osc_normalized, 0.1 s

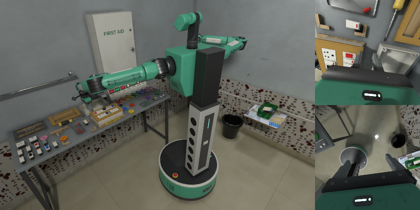R 404 -362 1076, 0 0 -100, -1 -100 0, 110. L 463 709 848, 0 -1 -100, 97 24 0, 31. Base. Camera -867 780 1605, 75 -40 -53, -49 -87 -3

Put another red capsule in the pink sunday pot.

[0.000, 0.000, 0.000, 0.000, 0.000, 0.000, -1.00, -0.061, 0.137, -0.006, 0.007, 0.010, 0.066, 0.43, 0.000, 0.000, 0.000]
